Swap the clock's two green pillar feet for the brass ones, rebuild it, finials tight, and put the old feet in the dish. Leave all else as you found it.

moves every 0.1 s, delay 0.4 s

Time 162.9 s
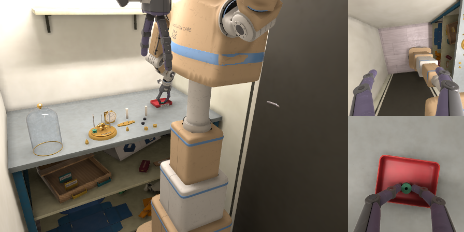C525 R491668670484597520579500561023t500481646i500520646e483576604 L494532406500600500456500590126t500575646i500426647e547461396

R501489499500499500500
R501480496500497500500e496506485
R501471486500488500500e496511472
R500468473500478500500
R499477459500466501500
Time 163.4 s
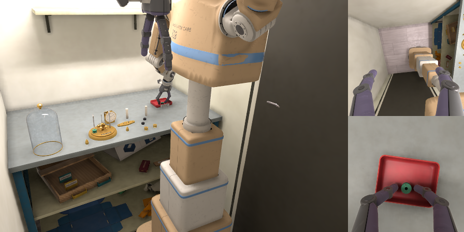C525 R491668670484597520579500561035t500474646i500525646e482576603 L494532406500600500456500590126t500575646i500426647e547461396

R500491449500457501500
R501502443500453501500
R500507444500453500500
R499509445500453500500
R499510447499455501500
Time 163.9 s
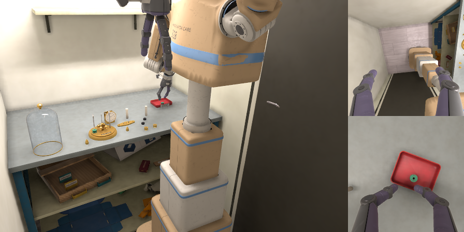C525 R491656657478597514551500586035t500474646i500525646e482582586 L494532406500600500456500590126t500575646i500426647e547461396

R500509459499466501500
R500507473499478501500
R501504488500489500500
R501501497
hold
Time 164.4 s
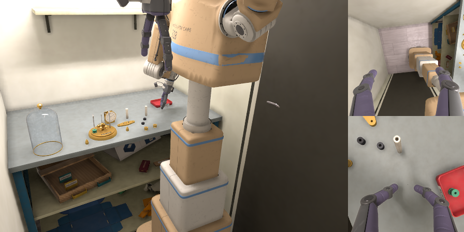C525 R491660629475597493473500596035t500474646i500525646e484584571 L494532406500600500456500590126t500575646i500426647e547461396

hold
hold
hold
hold
R501499501
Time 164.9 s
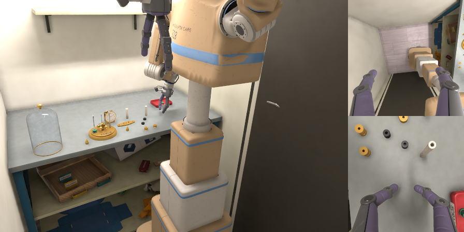C525 R492661624476597490459499591035t500474646i500525646e485584569 L494532406500600500456500590126t500575646i500426647e547461396

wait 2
B500501501
B503508510
B509522526
B514537543
B517547555
B518551559
B517547555
